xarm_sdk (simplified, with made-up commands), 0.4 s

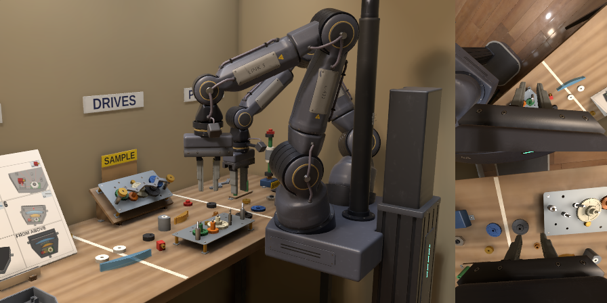R 347 45 106, 0 0 -100, 0 100 0, 38. L 181 401 221, 0 0 -100, 74 68 0, 23. Camera -516 1254 524, 59 -78 -20, -80 -60 0
right.set_servo_cartesian([347.3, 45.0, 105.5, 179.9, -0.2, -179.9])
right.set_gripper_position(292)
left.set_servo_cartesian([181.0, 400.8, 220.7, 180.0, 0.4, 132.7])
left.set_gripper_position(176)

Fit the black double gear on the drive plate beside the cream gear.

right.set_servo_cartesian([355.4, 7.9, 69.4, 180.2, -0.2, -180.0])
left.set_servo_cartesian([181.0, 400.9, 220.7, 179.9, 0.3, 132.7])
